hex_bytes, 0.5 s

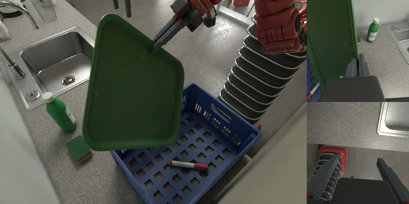R -134 367 749, 0 100 0, -63 0 78, 80. L -10 317 435, -73 64 -25, -43 -14 89, 3. Camera 709, -2 79 61, 100 3 0

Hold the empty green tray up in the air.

80080180080080080000080A8097F38057ED805FFF
